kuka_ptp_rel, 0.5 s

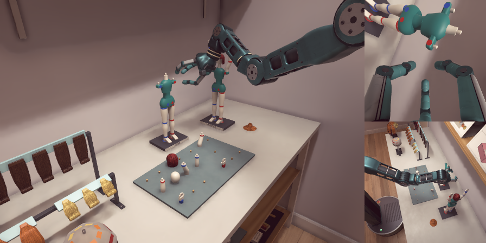R joints 23 54 64 23 -109 -26, 728 -128 296, 80 33 -50, 54 -6 84, 46, tips 0 -31 153, 27 16 152, -27 16 152. Torso joints 677. Base. Camera -10 674 596, 61 -66 -44, -74 -67 -2

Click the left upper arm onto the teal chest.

PTP_REL {A1 0.33, A2 -4.31, A3 1.62, A4 12.63, A5 -2.16, A6 38.23}
